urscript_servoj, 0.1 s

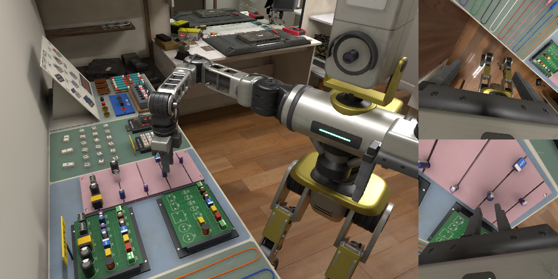R joints 91 97 -88 126 -88 93 88, 296 -397 56, 0 0 -100, -86 -51 0, 28. L joints 155 36 -121 95 139 -100 49, 361 180 327, 0 0 -100, 0 -100 0, 110. Torso joints 329. Base. Camera 742 162 639, -62 -54 -57, -66 75 0
servoj([1.5844, 1.6883, -1.5279, 2.1969, -1.5370, 1.6161, 1.5442]) # right
rq_move(191) # right
servoj([2.6975, 0.6331, -2.1099, 1.6636, 2.4339, -1.7389, 0.8568]) # left
rq_move(0) # left
set_torso([0.329])
set_base([0.000, 0.000, 0.0000])

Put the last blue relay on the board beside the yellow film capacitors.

servoj([1.6685, 1.7820, -1.6150, 2.1430, -1.5591, 1.6272, 1.8321]) # right
servoj([2.6933, 0.6361, -2.1048, 1.6673, 2.4298, -1.7391, 0.8608]) # left
